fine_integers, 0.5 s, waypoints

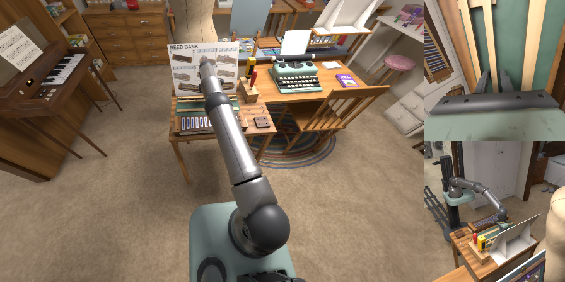R 786 97 790, 10 -1 -99, -99 5 -10, 26. Camera 4 143 1452, 57 -5 -82, -10 -100 0
78563,9656,79026,-21167,22208,-1159,2602

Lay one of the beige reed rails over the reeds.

78258,9688,80156,-21164,22212,-1161,2
